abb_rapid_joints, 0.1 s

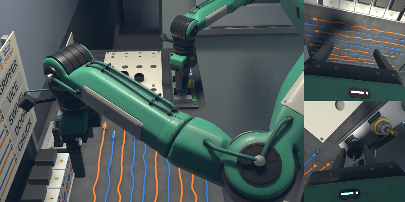R joints 8 44 -44 117 36 -89 79, 377 -245 938, 1 0 -100, -49 -87 0, 47. L joints 49 41 -49 92 61 -101 37, 619 296 1117, 0 0 -100, 0 -100 0, 110. Torso joints 902. Base. Camera 456 890 1676, 2 -81 -59, -100 -1 -2
T_ROB_R: MoveAbsJ [7.9,44.4,-44.4,117.2,35.8,-88.5,79.5], vmax, fine, tool0;
T_ROB_R: g_MoveTo 47.2;
T_ROB_L: MoveAbsJ [49.3,41.4,-49.4,92.1,60.5,-100.6,37.1], vmax, fine, tool0;
T_ROB_L: g_MoveTo 110.0;
Set_torso [901.7];
Set_base [0.0,0.0,0.0];

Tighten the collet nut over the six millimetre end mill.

T_ROB_R: MoveAbsJ [12.9,47.7,-51.2,117.2,38.5,-85.3,55.0], vmax, fine, tool0;
Set_base [-0.1,0.0,0.0];
